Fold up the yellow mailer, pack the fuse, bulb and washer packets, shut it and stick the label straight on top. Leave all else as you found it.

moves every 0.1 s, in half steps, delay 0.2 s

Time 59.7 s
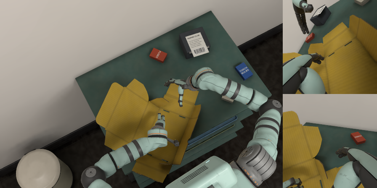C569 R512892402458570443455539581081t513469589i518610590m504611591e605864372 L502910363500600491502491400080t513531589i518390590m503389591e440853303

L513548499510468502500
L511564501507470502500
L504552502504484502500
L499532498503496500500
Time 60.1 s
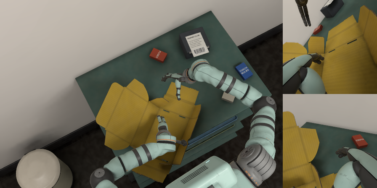C569 R511892404459570442454539580081t513469589i518610590m504611591e604864373 L505922364500600498526498404080t513531589i518390590m503389591e448863302

R497498497 L497520497
L497520497499502498500e504502502
L494520508497514500500i500501500m500503502e494488505
L487518519496528498500m501504503
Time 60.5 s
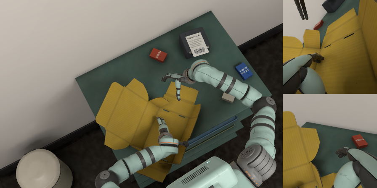C569 R511892403459571442455539580081t513469589i518610590m504611591e603864373 L505925364500600501525501403080t513532588i517389589m502386588e449865302

L483518523496536498500m502505504
L483518523497538500500i501502501m503506505
L483516523497538500500i501503502m504507506
L484516522497538500500t494499501m504508506
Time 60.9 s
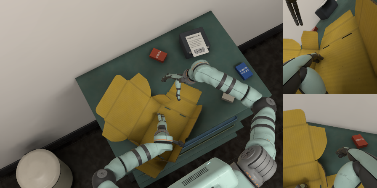C569 R511892404459571442455539580081t513469589i518610590m504611591e603864373 L502925369500600500504500400080t517532588i517388588m501385587e446859303

L484516522497540500500t493499502i501503503m504510507
L484516522497540500500t492498502i502503503m504511508
L483518520497538500500t491498502m503512508
L483518520497536500500t491498501i502504503m503513508
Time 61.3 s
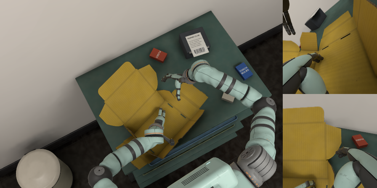C569 R511892404459571442455539580081t513469589i518610590m504611591e603864373 L499925375500600501474500404080t516532588i517389589m503385588e444853305

L489518512496524501500t491498501m503513508
L494518502m502513508e509490511
Lt493498502m502512508
hold
